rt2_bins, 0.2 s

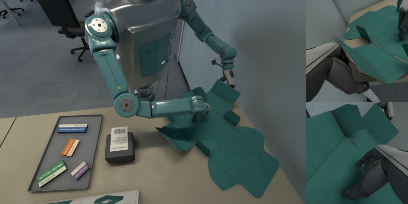R 469 27 797, 1 0 -100, 11 99 0, 44, tips 15 7 124, 14 89 125, 6 44 73. L 453 249 826, -5 -29 -96, -98 20 -1, 29, tips 15 -16 124, 15 -78 126, 6 -44 74. Base. Camera 622 -446 1464, -47 41 -78, 66 75 0

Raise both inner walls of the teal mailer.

0 128 128 128 128 128 128 128 128 128 128 128 128 128 128 128 128 128 123 122 128 128 128 177 128 128 128 128 128 128 128 128 128 128 128 128
